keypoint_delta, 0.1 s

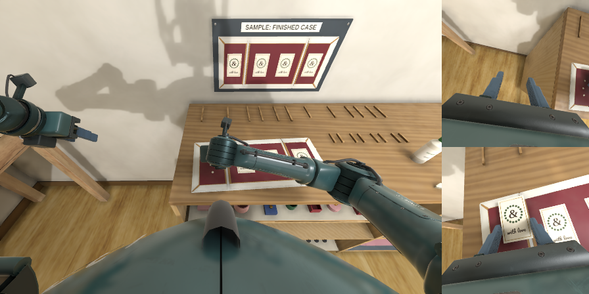R -7 442 364, -4 79 62, 100 1 5, 60. L -375 310 315, -1 86 51, 100 1 1, 50. Base. Head 0 48. Camera 485, 0 74 67, 100 0 0

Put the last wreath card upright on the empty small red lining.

R479502475505500500496499499 L500500500 B500500500 E500500
